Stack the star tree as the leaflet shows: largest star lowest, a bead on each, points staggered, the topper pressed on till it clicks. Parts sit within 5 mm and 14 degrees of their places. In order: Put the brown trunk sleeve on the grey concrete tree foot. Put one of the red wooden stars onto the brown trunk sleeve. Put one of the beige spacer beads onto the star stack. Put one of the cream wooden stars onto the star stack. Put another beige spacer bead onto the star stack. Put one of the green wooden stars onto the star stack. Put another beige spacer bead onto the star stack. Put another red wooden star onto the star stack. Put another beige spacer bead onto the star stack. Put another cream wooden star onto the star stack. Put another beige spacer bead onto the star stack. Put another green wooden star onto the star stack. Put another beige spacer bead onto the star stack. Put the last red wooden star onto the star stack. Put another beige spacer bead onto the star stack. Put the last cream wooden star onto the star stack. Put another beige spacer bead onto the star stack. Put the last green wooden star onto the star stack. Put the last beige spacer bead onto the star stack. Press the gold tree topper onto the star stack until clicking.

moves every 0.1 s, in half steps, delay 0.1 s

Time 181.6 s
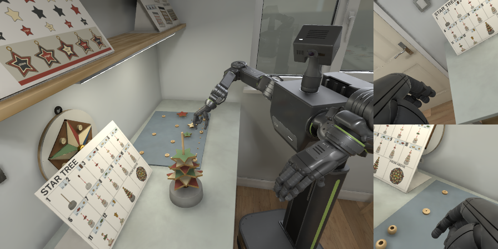C530 R513648495497587450400499504020t513517604i513562605m505536562r492534556l482533550e574601579 L558594337500600500599500516081t513510603i518411604m503410605r489410602l476412586e651576340

R537554626501508498500
R533550620498506499500
R532546610
R528538597500502500500
R524532578
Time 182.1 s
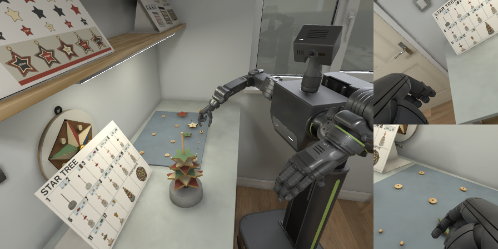C530 R520659522496586450400500509020t513517604i513562605m505536562r492534556l482533550e608617585 L558594337500600500599500516081t513510603i518411604m503410605r489410602l476412586e650576340

R515522556
hold
hold
hold
R502500501
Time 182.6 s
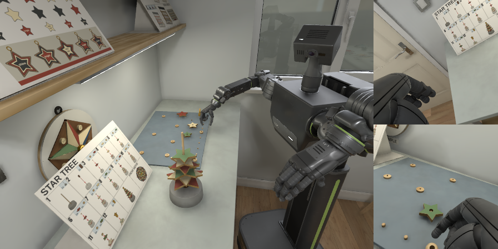C530 R522662529496587450400500509020t513517604i513562605m505536562r492534556l482533550e614617584 L558594337500600500599500516081t513510603i518411604m503410605r489410602l476412586e651576340

hold
R500502500
R493508501
R481518501
R471530503
R466538504
R470542505
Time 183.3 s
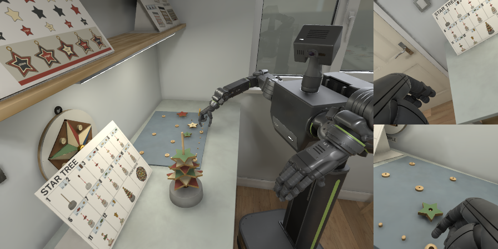C530 R519666530496587450400500509020t513517604i513562605m505536562r492534556l482533550e608616585 L558594337500600500599500516081t513510603i518411604m503410605r489410602l476412586e651576340

R478542502e460478503
R490540502
R497532501
R500520500
hold
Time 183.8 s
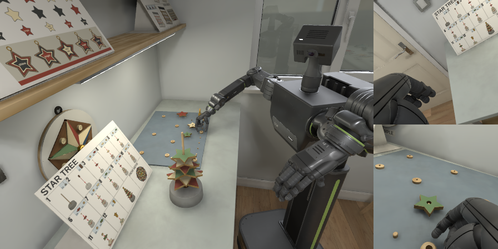C530 R515674530496587450400500509020t513517604i513562605m505536562r492534556l482533550e602613585 L558594337500600500599500516081t513510603i518411604m503410605r489410602l476412586e650576340

hold
hold
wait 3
R501500498
hold
hold
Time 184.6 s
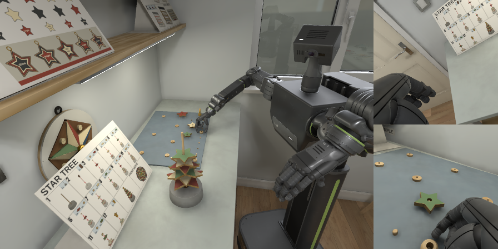C530 R515675530496587450400500509020t513517604i513562605m505536562r492534556l482533550e601613585 L558594337500600500599500516081t513510603i518411604m503410605r489410602l476412586e650576340

hold
Rt500503500i500499500
Rt500505500i500496500
R502498501t500505500
Rt500505500i500496500
Rt500504500i500496500
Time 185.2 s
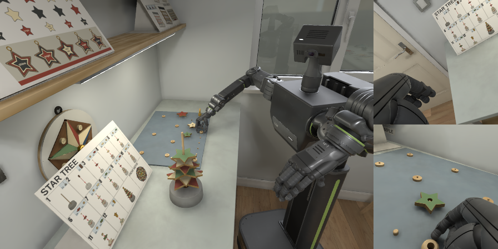C530 R515675530496587450400500509014t513521604i513558605m505536562r492534556l482533550e601613585 L558594337500600500599500516081t513510603i518411604m503410605r489410602l476412586e650576340

Rt500504500
Rt500504500i500496500
Rt499500500i499500500
Rt500504499i500496499r500500499l500500499
Rt501508497i501492497m500500498r500500498l501500498
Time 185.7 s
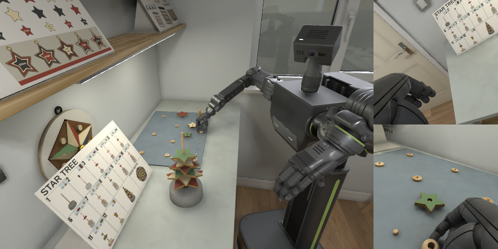C530 R515675530496587450400500509010t513524605i513556605m505536562r492534556l482533550e601613585 L558594337500600500599500516081t513510603i518411604m503410605r489410602l476412586e650576340

Rt501512497i502489497m500500497r500500497
Rt501511497l501500498
R502496501m500500497r500500498l501500498
R503484499i501490497r500500498
R501468498m500500497r500500498l500500498
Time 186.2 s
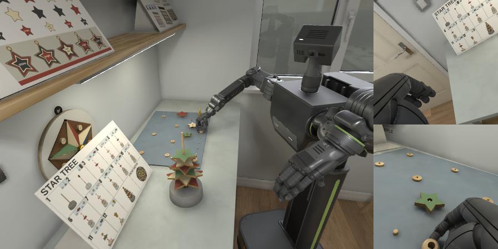C530 R515675530496587450400500509007t513526604i513554605m505536559r492533552l483533547e602613585 L558594337500600500599500516081t513510603i518411604m503410605r489410602l476412586e650576340

R500446496r500500498l500500498
R499428488
R495414470500496500500m500500498r500500498l500501498
R491408450500494500500
R486410424500490500500
